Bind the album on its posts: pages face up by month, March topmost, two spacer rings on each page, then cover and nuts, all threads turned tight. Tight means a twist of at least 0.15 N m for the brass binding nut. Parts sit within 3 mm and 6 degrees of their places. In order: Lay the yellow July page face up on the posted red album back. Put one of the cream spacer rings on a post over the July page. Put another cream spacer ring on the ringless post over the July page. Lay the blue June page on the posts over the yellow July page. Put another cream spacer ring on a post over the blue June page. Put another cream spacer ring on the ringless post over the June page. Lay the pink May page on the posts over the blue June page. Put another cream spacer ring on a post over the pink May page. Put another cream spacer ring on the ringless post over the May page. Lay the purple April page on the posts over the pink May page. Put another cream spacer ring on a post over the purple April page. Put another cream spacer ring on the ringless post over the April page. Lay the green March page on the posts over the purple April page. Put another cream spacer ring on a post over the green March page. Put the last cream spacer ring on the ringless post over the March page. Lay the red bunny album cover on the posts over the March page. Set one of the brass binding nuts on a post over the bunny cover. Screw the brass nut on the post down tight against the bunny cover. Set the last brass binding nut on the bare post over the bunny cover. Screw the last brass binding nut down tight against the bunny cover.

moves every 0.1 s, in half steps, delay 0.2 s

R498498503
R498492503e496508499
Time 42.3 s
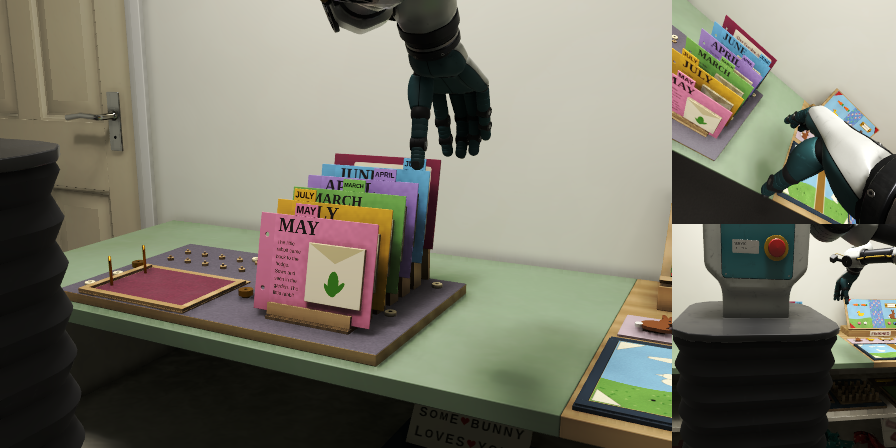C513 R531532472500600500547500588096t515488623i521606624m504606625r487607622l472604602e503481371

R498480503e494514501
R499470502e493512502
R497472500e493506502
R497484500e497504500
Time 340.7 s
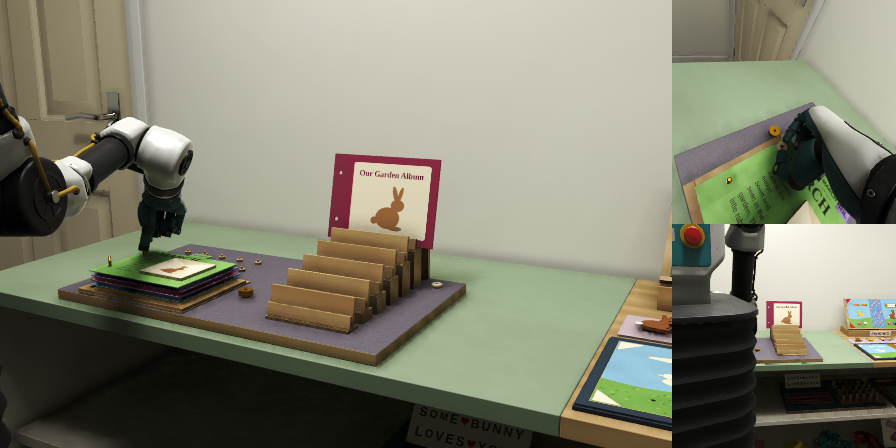C513 R415587567476597500489497599004t518532607i518559608m507544568r490541561l479540555e403543469

R498508499
R497512500
R497508500
hold
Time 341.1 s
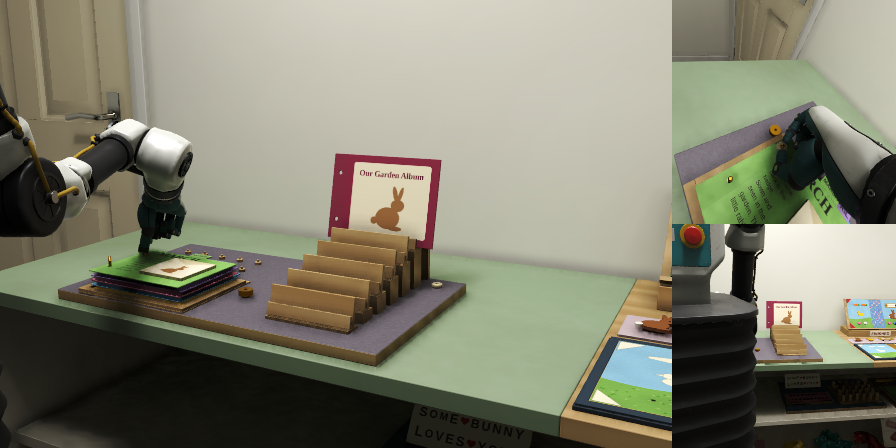C513 R415588567476597500489497599004t518532607i518559608m507544568r490541561l479540555e403543469

hold
Rt499501499
Ri500499500
Rt500499500i500501500
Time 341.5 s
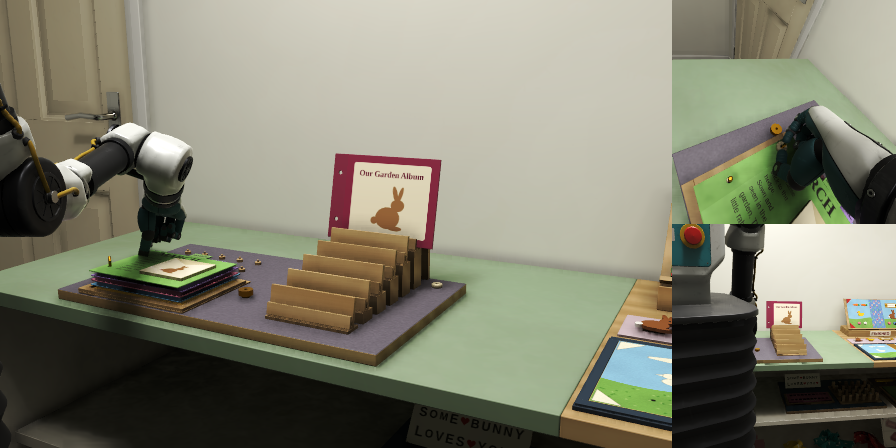C513 R415589567476597500489497599004t518532607i518559608m507544568r490541561l479540555e403543469

Rt500496501i499503500
Rt500494501i499506500
Rt500494500i499509500m500500502r500500502l500500502
Rm500500504
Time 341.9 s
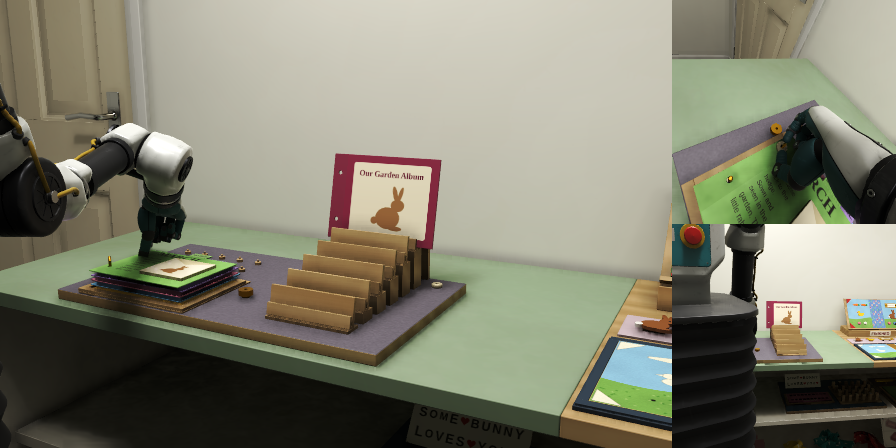C513 R415589567476597500489497599009t518529607i518562608m507544568r490541561l479540555e403543469

Rm500500505
Ri500501500r500500502l500500502
R498486499t499500500r500500502
R498474499r500500502
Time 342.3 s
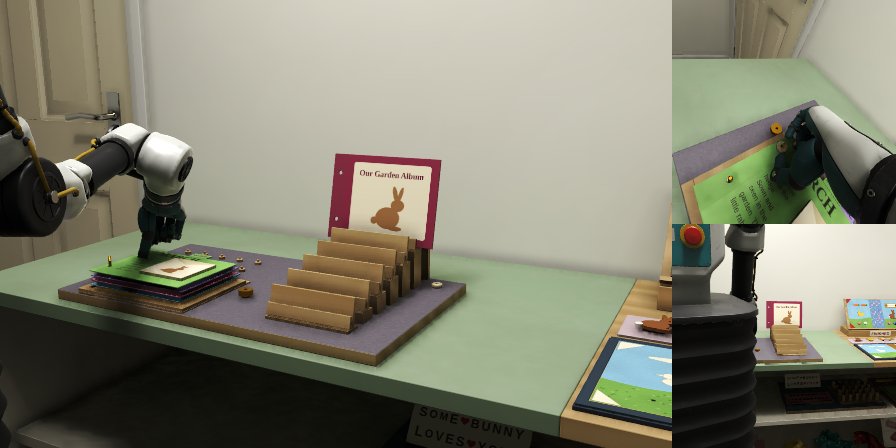C513 R415589567476597500489497599016t518525607i517569608m507543573r490541563l478540557e403543469

R498466499l501500501
R497468500m500500501r500499501
R497478500r500499501
R497488500l500499501
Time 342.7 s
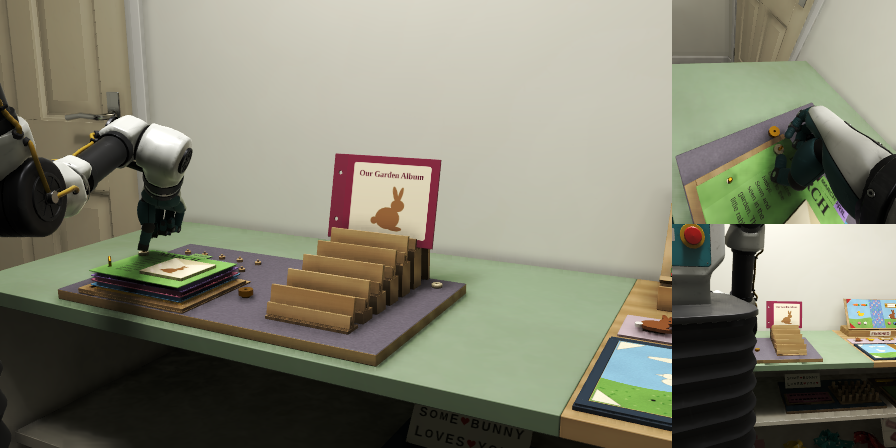C513 R415584567476597500489497599016t517525607i517569608m507544574r490541565l479540559e403543469

hold
hold
hold
R511488499
R526476495500504500500
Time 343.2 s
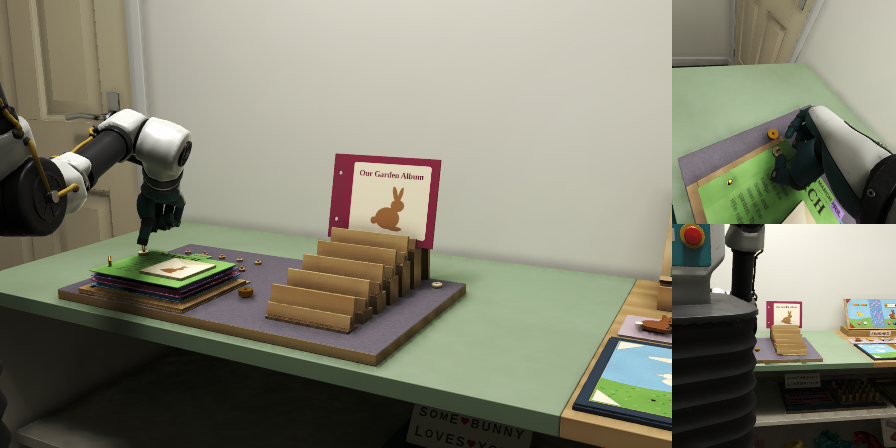C513 R415583567476597500489497599016t517525607i517569608m507544575r490540566l479539560e403543469

R555456494500508500500
R576440490499512502500
R593428490499514502500
R597424489499516502500
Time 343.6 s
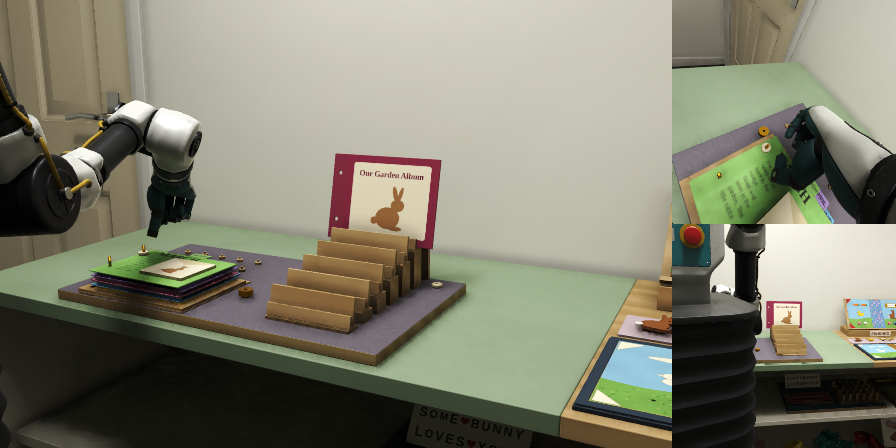C513 R424577566476597501493498600016t517525607i517569608m507544575r490540566l479539560e412542468

R599424490499516502500
R599422490499516502500
R597422489499516502500
R597422489500516500500
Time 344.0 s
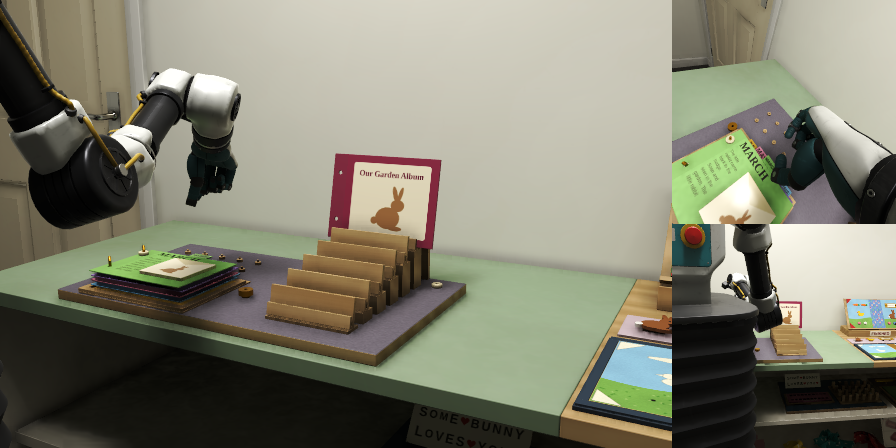C513 R444563564475597502504498600016t517525607i517569608m507544575r490540566l479539560e431537466

R600422488498516499500
R599424490497516500500
R596424490499516502500
R591428489499514502500
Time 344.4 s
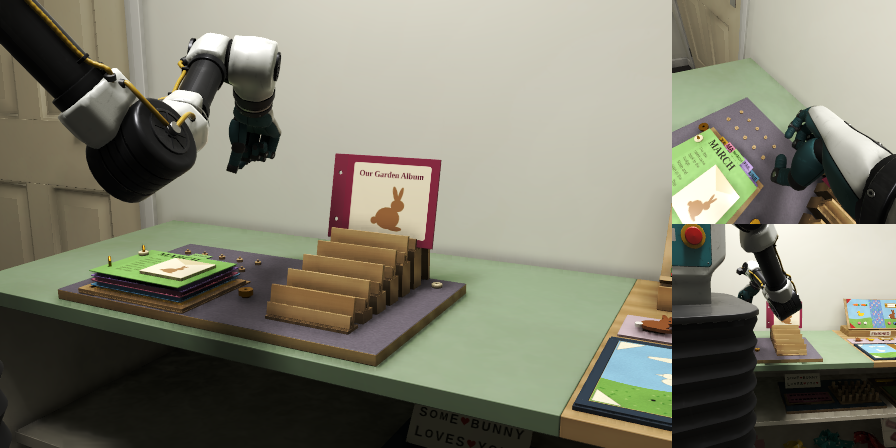C513 R463548562475597504514499599016t517525607i517569608m507544575r490540566l479539560e448526464

R579436490500512500500
R564448491500510500500
R540464493500508500500
R525476497
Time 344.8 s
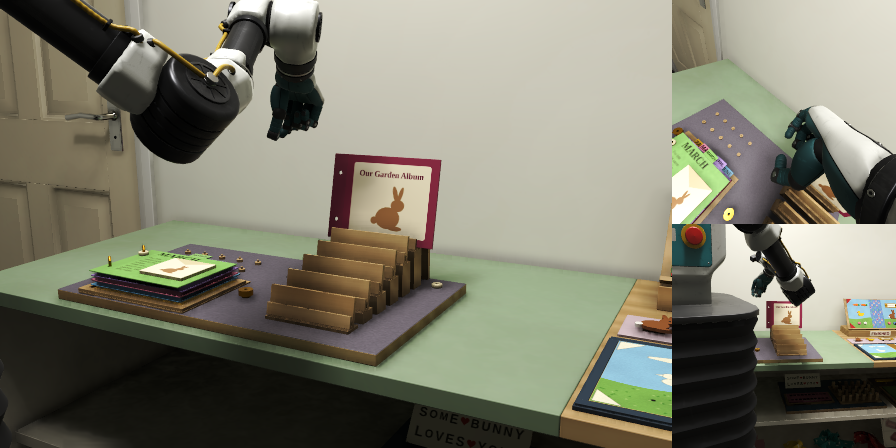C513 R480536560475597506524500597016t517525607i517569608m507544575r490540566l479539560e459515463

R510486497
hold
hold
hold
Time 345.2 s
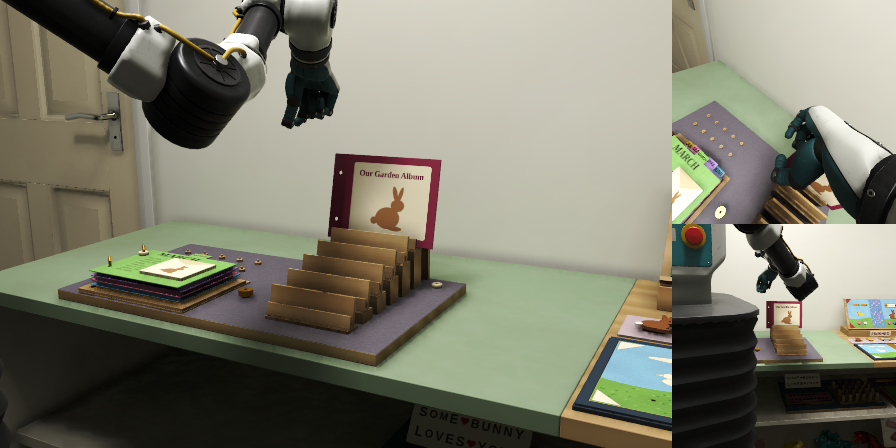C513 R483534560475597506525500597016t517525607i517569608m507544575r490540566l479539560e461513463

B500498500
B499493500
B499487500
B498480500
R504498498 B498474500
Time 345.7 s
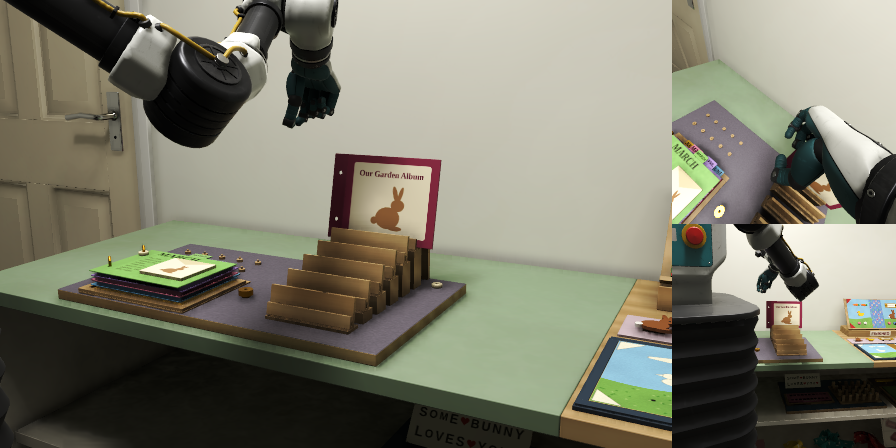C513 R485534559475597506525500597016t517525607i517569608m507544575r490540566l479539560e463513462

B497468500
B497463499
B497459499
B497455499
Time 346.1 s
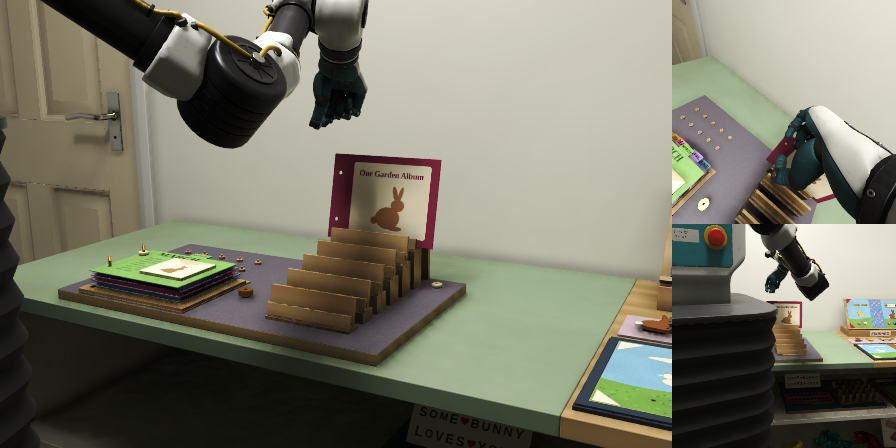C513 R498534556475597506525500597016t517525607i517569608m507544575r490540566l479539560e476513458

B497454500
B497453500
B496453500
B496454499
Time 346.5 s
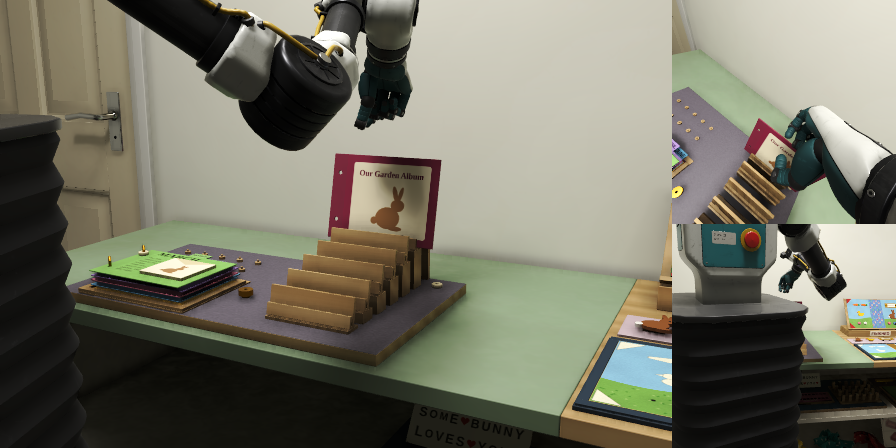C513 R517534550475597506525500597016t517525607i517569608m507544575r490540566l479539560e494513453

R497496498 B497457499
B497459499
B497464500
B498470500
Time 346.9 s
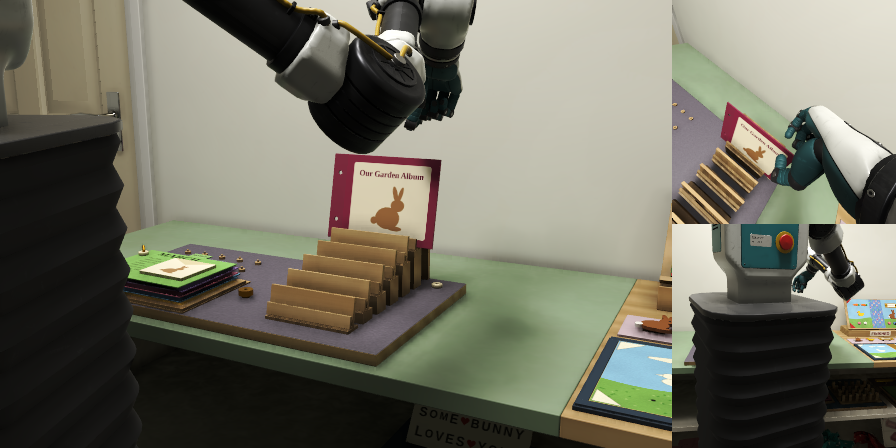C513 R535534545475597507525500597016t517525607i517569608m507544575r490540566l479539560e512513448

B498475500
B499481500
B499488500
B500495500
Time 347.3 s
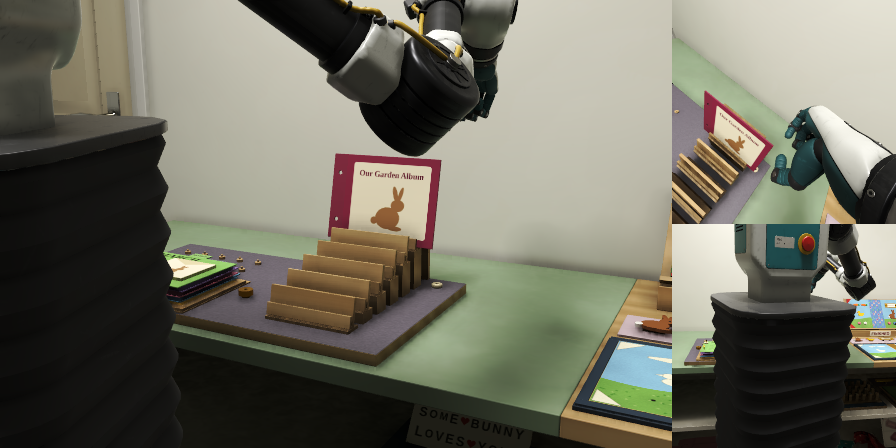C513 R545534542475597507525500597016t517525607i517569608m507544575r490540566l479539560e523513445

hold
hold
hold
hold
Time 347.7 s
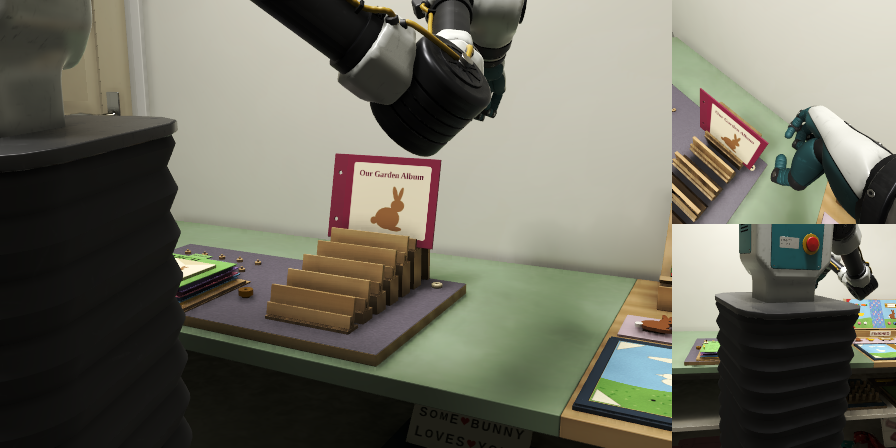C513 R546534542475597506525500597016t517525607i517569608m507544575r490540566l479539560e524513444

hold
R500534500
R498570503
R495604504
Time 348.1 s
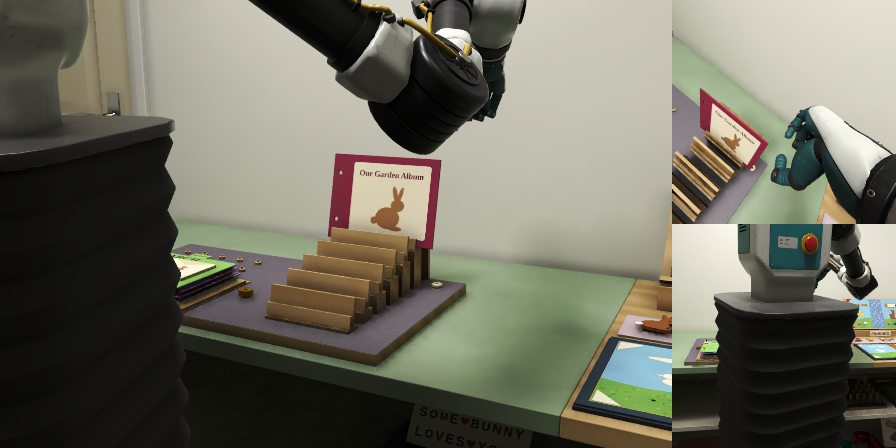C513 R547535542475597507525500597016t517525607i517569608m507544575r490540566l479539560e524513444

R496612502
R494618501
R494618501
R494616501
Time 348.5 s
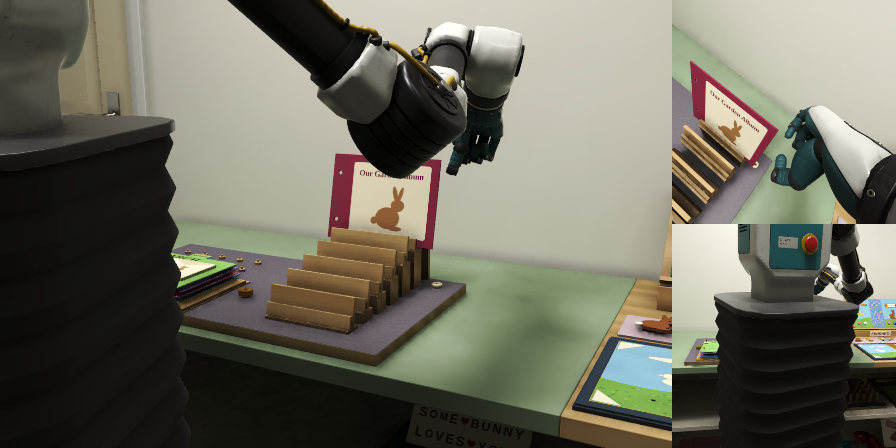C513 R546557542475597506525500597016t517525607i517569608m507544575r490540566l479539560e517521445

R494610501
R493600500
R494586501
R494568501
